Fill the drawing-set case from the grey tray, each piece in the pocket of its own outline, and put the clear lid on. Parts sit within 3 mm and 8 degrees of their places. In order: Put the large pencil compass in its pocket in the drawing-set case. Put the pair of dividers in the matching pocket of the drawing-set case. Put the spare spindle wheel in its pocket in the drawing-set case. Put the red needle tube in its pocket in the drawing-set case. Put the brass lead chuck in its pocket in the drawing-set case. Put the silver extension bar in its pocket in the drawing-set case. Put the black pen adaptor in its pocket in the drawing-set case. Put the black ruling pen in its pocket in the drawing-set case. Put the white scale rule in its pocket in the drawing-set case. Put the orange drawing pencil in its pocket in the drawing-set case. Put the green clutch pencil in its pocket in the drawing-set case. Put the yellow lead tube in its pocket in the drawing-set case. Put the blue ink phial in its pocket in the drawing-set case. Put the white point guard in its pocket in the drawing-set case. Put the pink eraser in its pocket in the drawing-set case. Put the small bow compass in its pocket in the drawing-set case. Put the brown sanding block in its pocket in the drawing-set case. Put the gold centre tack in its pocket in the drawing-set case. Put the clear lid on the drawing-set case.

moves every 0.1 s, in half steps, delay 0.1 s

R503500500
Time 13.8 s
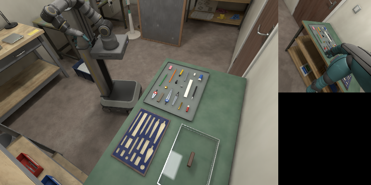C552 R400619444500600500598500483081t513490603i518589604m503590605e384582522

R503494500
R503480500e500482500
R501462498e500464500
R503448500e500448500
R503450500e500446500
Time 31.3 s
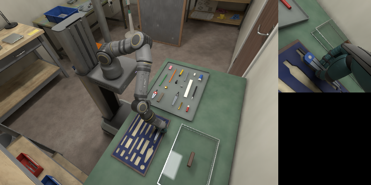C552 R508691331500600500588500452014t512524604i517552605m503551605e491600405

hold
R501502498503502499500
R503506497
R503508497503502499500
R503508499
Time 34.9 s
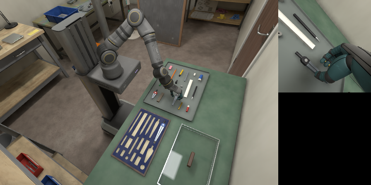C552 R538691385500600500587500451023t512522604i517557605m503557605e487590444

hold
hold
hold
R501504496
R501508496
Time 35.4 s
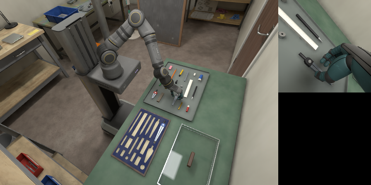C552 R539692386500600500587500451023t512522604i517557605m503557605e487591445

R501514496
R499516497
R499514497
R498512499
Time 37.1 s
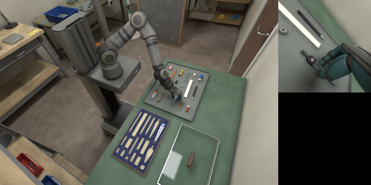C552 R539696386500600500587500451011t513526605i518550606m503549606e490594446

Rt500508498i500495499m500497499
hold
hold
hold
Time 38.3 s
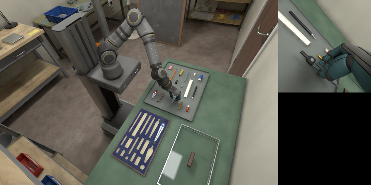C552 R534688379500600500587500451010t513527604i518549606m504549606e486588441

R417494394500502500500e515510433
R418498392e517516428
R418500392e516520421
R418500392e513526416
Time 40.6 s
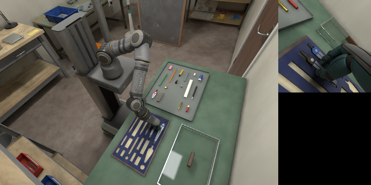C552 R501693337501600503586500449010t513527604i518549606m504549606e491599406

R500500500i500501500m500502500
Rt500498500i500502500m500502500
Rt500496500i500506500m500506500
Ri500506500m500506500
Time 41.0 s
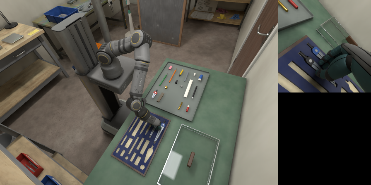C552 R501693337501600503586500449013t513525605i518551606m504551606e491599406

Ri500504499m500504499
hold
hold
hold
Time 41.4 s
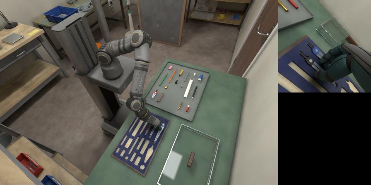C552 R501693337501600503586500449022t513522605i518556605m504556605e491599406

hold
R500490500497500501500
R501478503495500502500
R503466514
R503460533
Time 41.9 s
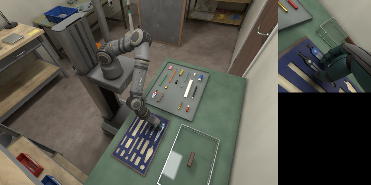C552 R501691337500600501586500449022t513522605i518556605m504556605e491598407

R507466564e490456562
R512476598e487452583
R518488621e482452598
R523496631e472452601
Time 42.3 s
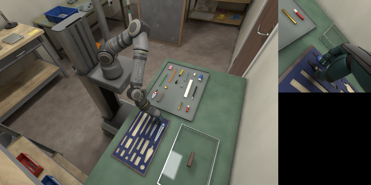C552 R502686348500600500586500449022t513522605i518556605m504556605e489591417

R529500632e465458598
R537500628e460462594
R548500621e456468586
R556500616e457476578
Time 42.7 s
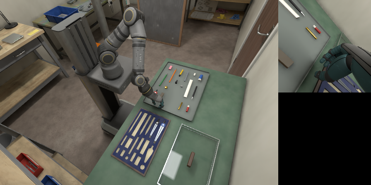C552 R508685371500600500586500449022t513522605i518556605m504556605e484583434

R568502607e459484566
R577500600500498500500e465490556
R588500591e475496540
R599498585e486498527
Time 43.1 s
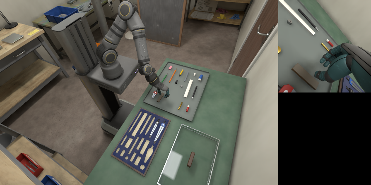C552 R519686389500600500586500449022t513522605i518556605m504556605e477580446

R608500577e499502510
R614500573e510506495
R617510565e526516486
R613522558
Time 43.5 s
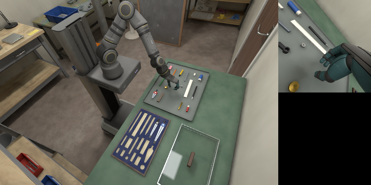C552 R538686403500600500586500450022t513522605i518556605m504556605e476580449

R591534543
R564536529
R531526513
hold
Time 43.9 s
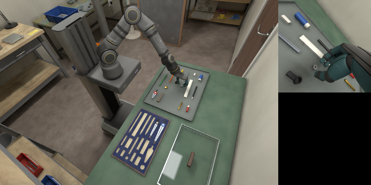C552 R552691410500600500586500450022t513522605i518556605m504556605e482585447

hold
hold
hold
hold
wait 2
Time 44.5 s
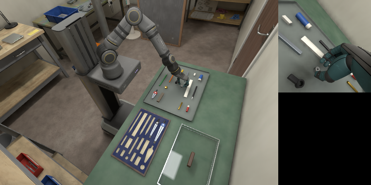C552 R553692411500600500586500450022t513522605i518556605m504556605e484587447

hold
R499502496
R500506494
R500512494
R499516496
R499516497
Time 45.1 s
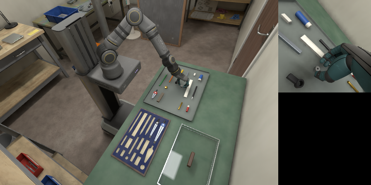C552 R553693410500600500586500450022t513522605i518556605m504556605e484588448

R501512498
hold
R500502500
hold
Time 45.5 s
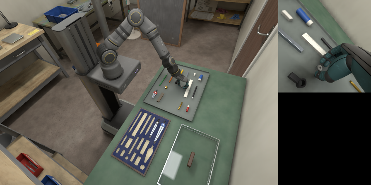C552 R553696410500600500586500450022t513522605i518556605m504556605e486590449

Rt500504500i500498500m500498500
Rt500506500i500496500m500496500
Ri500496500m500496500
Rt500505500i500496500m500495500
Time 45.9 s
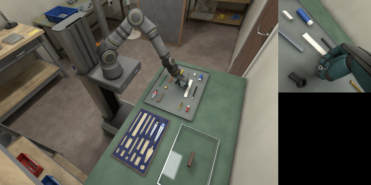C552 R553696410500600500586500450015t513526605i518554605m504554605e485590449

Rt500505500i500496500m500495500
Rt500505500i500495500m500495500
Rt500500499i499500500m500495500
Rm500495500
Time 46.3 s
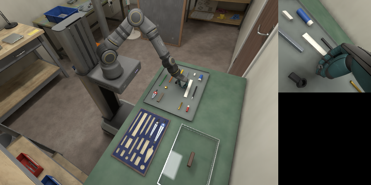C552 R553695410500600500586500450008t513529605i518551606m504548605e485590449

Rt500500499m500495500
Rt500506499i500496499m500500499
Rt501510498i500493498m500500499
Rt501509498
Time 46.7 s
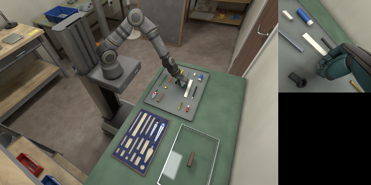C552 R553696410500600500586500450006t512529604i518551605m503545605e485590449

Rt501505499i500495499
Rt501504499
hold
Rm500501500
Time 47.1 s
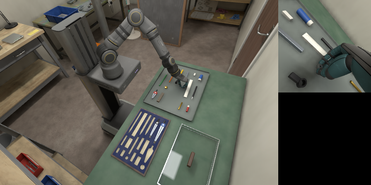C552 R553696410500600500586500450006t512530605i518551606m503545605e485590449

hold
hold
R499492497
R499482496
R492470487502500501500
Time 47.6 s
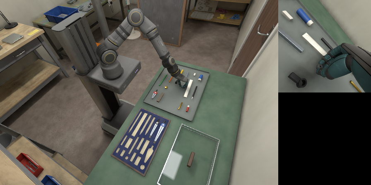C552 R553695410500600500586500450006t512530605i518551606m503546605e485590449

R483462471
R463456442
R449454416e473458456
R433466395e480470461
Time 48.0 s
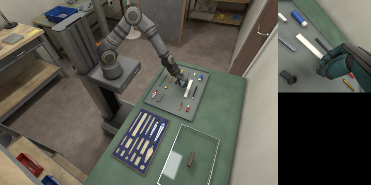C552 R551690406500600500586500450006t512530605i518551606m503546605e482584444

R427482384
R424496381
R424498381t502505499
R421500382i499494498m500499500e512504449
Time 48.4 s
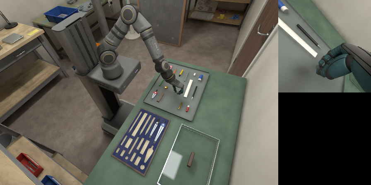C552 R539685388500600501587500450006t512530605i518551606m503546605e480580437

R419500382t503506498e513510447
R419500384t502507498i499493498e514514443
R416500385e514516437
R415498387e512518432
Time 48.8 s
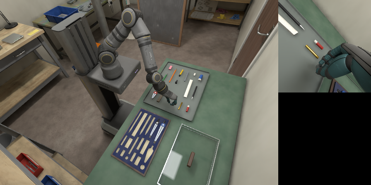C552 R526686368500600501587500450006t513530605i518551606m503545605e482582428

R413500388e511522428
R412500390e506526424
R410500391e501528420
R409500393e496532418
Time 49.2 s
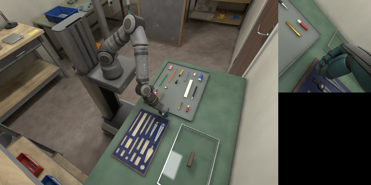C552 R511685349500600501587500450006t513530605i517551606m503545605e484585416

R406498394e490534416
R405500398e485536416
R402498399e478538413
R402500399e470542413
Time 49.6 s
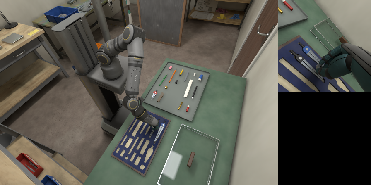C552 R495685331500600501587501450006t513530605i517551606m503545605e483591402

R400500400e462544412
R400500400e455548414
R399500402498500499500
R402510407
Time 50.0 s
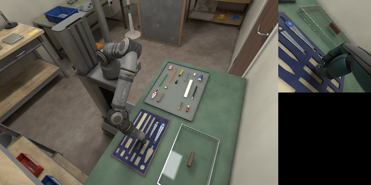C552 R479685314500600501587501450006t513530605i517551606m503545605e477598387

R408522414
R428532434
R452536455
R476526477
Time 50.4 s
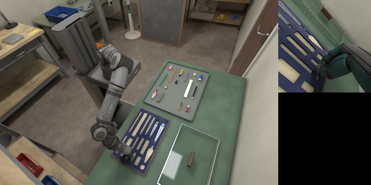C552 R463688299500600501587501450006t513530605i517551606m503545605e466608373

hold
Rt501506498i500494498
Rt500504499i500495498
hold
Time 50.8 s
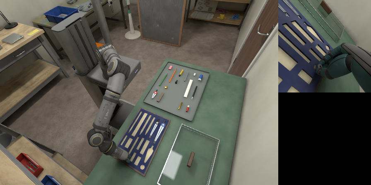C552 R459692296500600500587500450006t513530605i518551606m503545605e463611371

hold
Rt501505499
hold
R502500501
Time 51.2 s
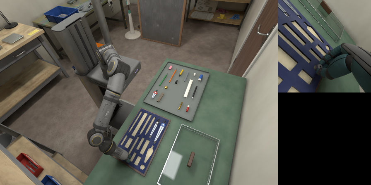C552 R460692296500600500587500450006t512529605i518551605m503545605e463611371

hold
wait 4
R499500502
R499504502
R500506500
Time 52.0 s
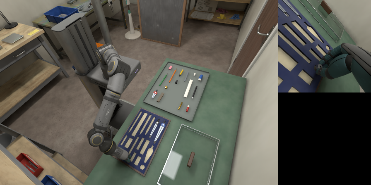C552 R460692296500600500587500450006t512529605i518551605m503545605e463611371

R500506500
R500504500
R500504500t501504499i500497499
Rt500501500i500499500
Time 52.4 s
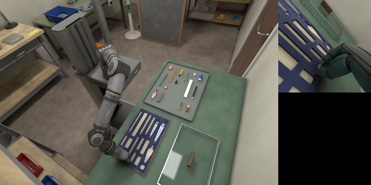C552 R460693296500600500587500450006t512529605i518551605m503545605e463612371

Rt500499500i500501500m500501500
R502500501t500499500i500501500m500502500
Rt500498500i500502500m500503500
Rt500497500i500502500m500503500
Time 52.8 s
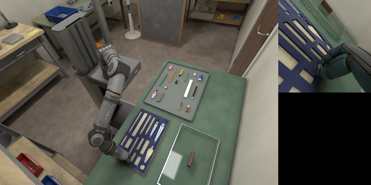C552 R460693296500600500587500450009t512528605i518553606m503547605e463612371

Rt500494500i500505500m500507500
Rm500508501
Ri500501500
Rt501499499m500503500
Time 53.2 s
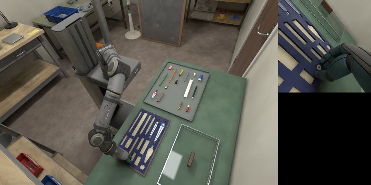C552 R460693296500600500587500450019t512523605i518557606m503553605e463612371

hold
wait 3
R500490500
R500480500
R500468500
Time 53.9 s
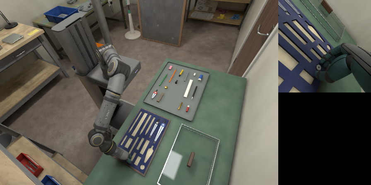C552 R460693296500600500587500450021t513522604i518556606m503556605e463612371

R500464500
R500466500
R500472500
hold
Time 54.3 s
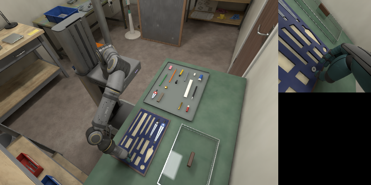C552 R460688296500600500587500450021t513522604i518556606m503556605e464609372

R502492501
hold
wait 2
Ri500502500
Rt500493502i499510502m500494497
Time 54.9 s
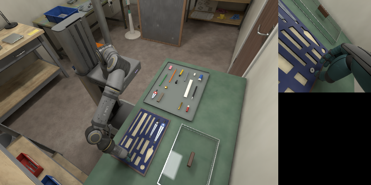C552 R460686296500600500587500450021t513522604i518556606m503556605e464608372

Rt499481502i497522501m501484481
Rt500473500i496527499m501483468
Rt500475497i496522496m501490467
Rm501497477
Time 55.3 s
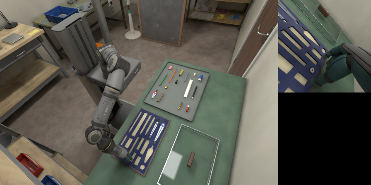C552 R460686296500600500587500450046t513500606i515581606m504538579e464608372

Rm501499490
Rm500499496
hold
Rm500500499
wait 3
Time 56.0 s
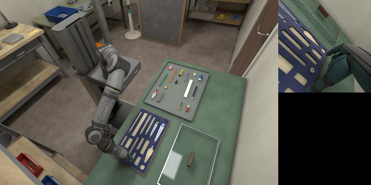C552 R460686296500600500587500450061t513490603i513589604m505537563e464608372

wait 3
R510500508t500509500i499490499
R524502517t500513496i500483491
R551504535500498500500t500516489i500484487
R575506552t500512488i501489490
R593508567t501511491i501490495e563470556
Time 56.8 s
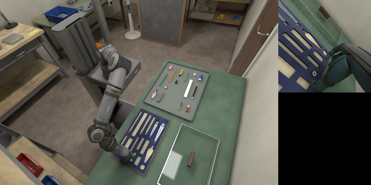C552 R463686298500600500587500450038t513503599i513571596m505537563e466606374

R603510575t501511496i501490499e564470563
R605510576t501510499i501495500e559472566
R606510576502498501500t501509499i501495500e550472567
R606508576t500500499i500499500e544474567
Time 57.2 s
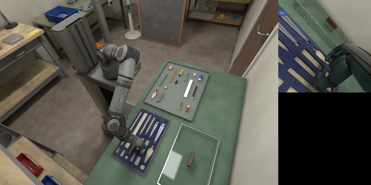C552 R480688310500600500587500451019t514517591i514561592m505537563e477601384

R606508578t499498499i500497499m500500498e539476569
R606504576500498500500t500498500i500497500m500500499e534476570
R606502578t500503500i500498500e531480568
R606500576m500500501
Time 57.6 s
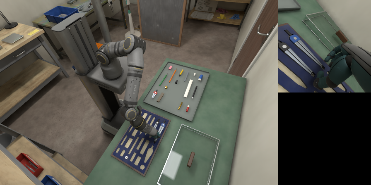C552 R498689323500600500587500451017t514518590i514557591m505537561e484597396

R606498576500498500500t501500500i500499500
R606500576t500502499i500496499m500500499
R606498576t500500501i500499500m500500501
R605500576500498500500t500503500i500498500m500500499e516496557
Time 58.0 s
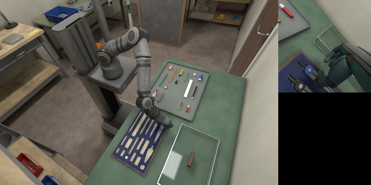C552 R516689337500600500588500452013t514520590i514556591m505537562e488593407

R606500576t500501500i500502500m500500501e516500555
R606500576t500501500e515504552
R606498576500498500500e515508548
R601498573
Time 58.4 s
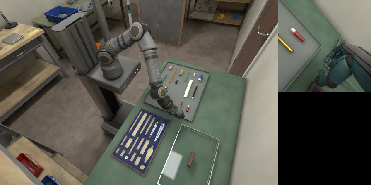C552 R534689350500600500588500453011t514522590i515556591m505536562e490593417

R593502567
R572524554501498498500
R550544537
R527542518
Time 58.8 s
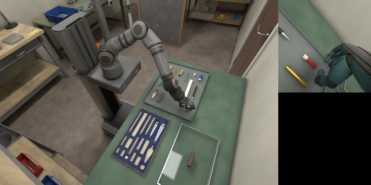C552 R550690362499600500589501454011t514522591i515557591m505537562e493595423

hold
hold
hold
hold
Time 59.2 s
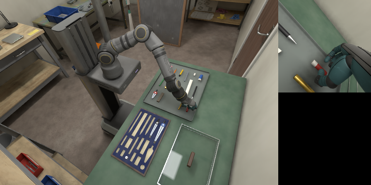C552 R554696364500600500589500454011t514522591i515557591m505537562e495599423

hold
hold
R499498497
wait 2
R499504497
R497508497500502500500
R497516497
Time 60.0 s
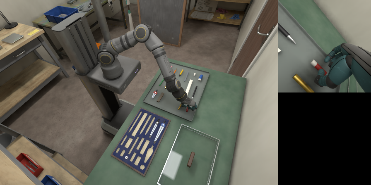C552 R553696364500600500589500454011t514522591i515557591m505537562e495599423

R499520497
R499520497
R500516500
hold
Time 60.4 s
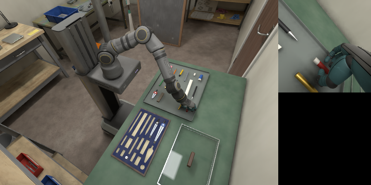C552 R553699363500600500589500453011t514522591i515557591m505537562e496601422

hold
hold
R499500497t501503500i500498501
Rt500505500i500496501
Ri500495500
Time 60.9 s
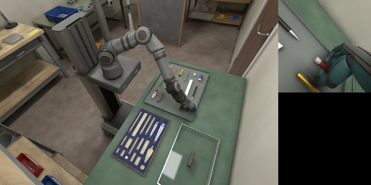C552 R553700364500600500589500454011t514523591i515556591m505537562e496602422

Rt500503500i500495500
Ri500495500
Ri500495500
Rt500502500i500495500
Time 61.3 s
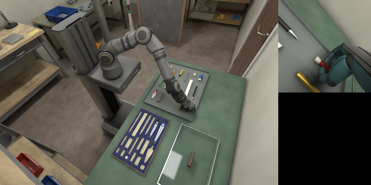C552 R553700363500600500589500454003t514528591i515550592m505537562e496602422

Rt500499499i500499499
Rt501501498i501498498m500500498
Rt501502498m500500497
Rt501504499i501496499
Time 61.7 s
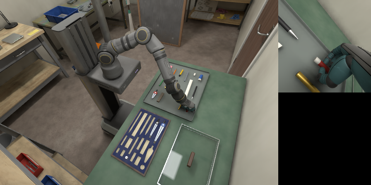C552 R553700363500600500589500454003t515527590i515548591m505537562e496602422

Rm500500497
hold
Rt500504499m500500497
Ri500496498
